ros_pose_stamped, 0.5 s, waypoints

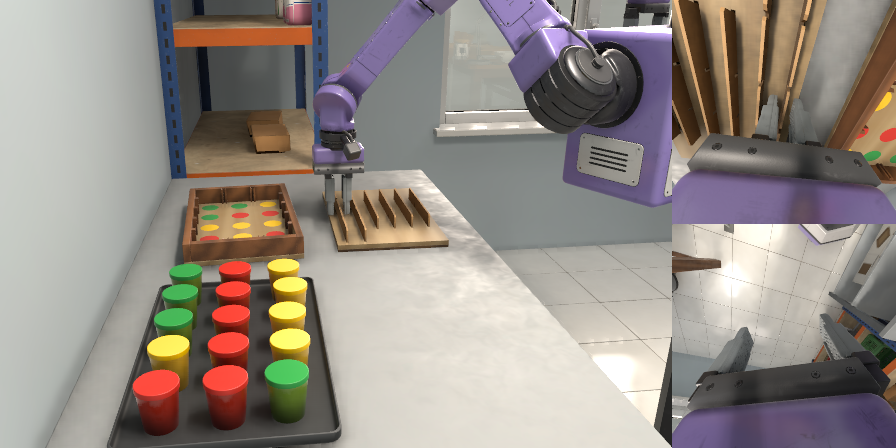R 383 -398 301, 0 0 -100, 0 100 0, 94. L 465 387 29, 0 0 -100, 44 90 0, 20. Base. Camera -525 1014 425, 79 -50 -35, -53 -85 -1
right_pose: {position: {x: 0.3827, y: -0.3980, z: 0.3010}, orientation: {x: 0.000, y: 1.000, z: 0.000, w: 0.000}}
right_gripper: {position: 0.0940}
left_pose: {position: {x: 0.4651, y: 0.3872, z: 0.0291}, orientation: {x: -0.225, y: -0.974, z: -0.001, w: 0.003}}
left_gripper: {position: 0.0201}
base: {forward: 0.0000, left: 0.0000, turn_left: 0.000}

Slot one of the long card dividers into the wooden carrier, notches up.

right_pose: {position: {x: 0.3827, y: -0.3982, z: 0.3009}, orientation: {x: -0.001, y: 1.000, z: 0.000, w: 0.000}}
left_pose: {position: {x: 0.4652, y: 0.3871, z: 0.0407}, orientation: {x: -0.225, y: -0.974, z: -0.001, w: 0.002}}
left_gripper: {position: 0.0001}
base: {forward: 0.0002, left: 0.0000, turn_left: 0.000}
